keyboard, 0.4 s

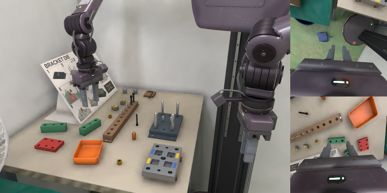R -213 382 852, 1 100 0, -53 1 -85, 50. L 247 368 496, -1 100 0, 14 0 99, 24. Camera 531, 0 39 92, 100 1 0

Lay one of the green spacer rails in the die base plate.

R> a14 f61 w24 z40
